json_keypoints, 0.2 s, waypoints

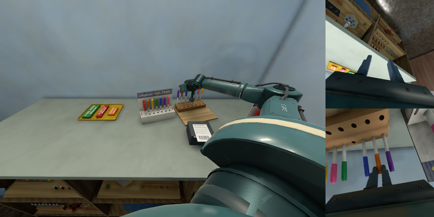R 539 -610 150, 73 -30 -62, 38 93 0, 12. L 467 244 139, 42 -7 -90, 17 99 0, 46. Base. Head -40 36. Camera 96 -56 495, 62 -52 -58, -64 -77 0
{"right": {"points": [451.6, -574.4, 224.4, 532.9, -624.8, 150.3, 544.9, -595.5, 150.3]}, "left": {"points": [416.3, 252.5, 247.1, 472.3, 276.2, 138.5, 461.1, 211.5, 138.5]}, "base": [0.0, 0.0, 0.000], "head": [-0.698, 0.621]}

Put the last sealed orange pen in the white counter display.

{"right": {"points": [450.8, -573.7, 245.3, 532.7, -622.9, 171.3, 543.6, -596.2, 171.3]}, "base": [0.0, 0.1, 0.000]}
